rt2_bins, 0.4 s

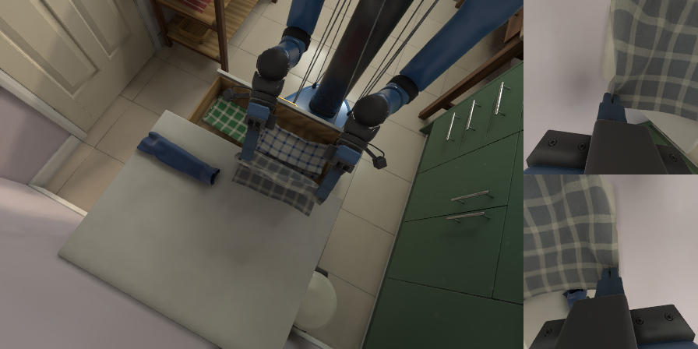R 640 -147 957, 88 16 -45, 44 8 89, 2. L 636 65 952, 89 -3 -45, -45 2 -89, 2. Base. Camera 845 -52 1521, -30 -6 -95, -45 89 8

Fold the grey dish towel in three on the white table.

0 158 132 107 127 140 128 255 156 132 109 128 140 128 255 128 128 128
